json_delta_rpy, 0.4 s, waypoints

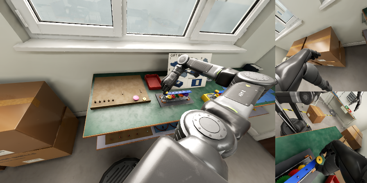R 252 -554 101, 1 0 -100, 6 100 0, 17, tips 15 24 125, 15 69 126, 6 43 74, -10 40 66, -22 39 60. L 451 241 248, 0 0 -100, -100 0 0, 96, tips 15 12 123, 21 -106 124, 4 -106 125, -13 -107 122, -28 -104 102. Base. Head -46 41. Camera 122 -62 558, 42 -54 -73, -71 -70 10

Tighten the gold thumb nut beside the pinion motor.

{"right": {"position": {"x": -0.3, "y": -0.3, "z": -4.5}, "rotation": {"roll": 0.1, "pitch": 0.6, "yaw": 15.8}, "grip": 0.19, "thumb": {"thumb_x": 0.1, "thumb_y": -0.3, "thumb_z": 0.0}, "index": {"index_x": -0.1, "index_y": 0.2, "index_z": -0.1}, "middle": {"middle_x": -0.1, "middle_y": 0.3, "middle_z": -0.4}, "ring": {"ring_x": 0.0, "ring_y": 0.0, "ring_z": -0.2}, "little": {"little_x": 0.4, "little_y": 0.0, "little_z": -0.7}}, "left": {"position": {"x": 0.3, "y": 0.1, "z": -0.2}}, "base": {"forward": 0.4, "left": 0.1, "turn_left": 0.0}}
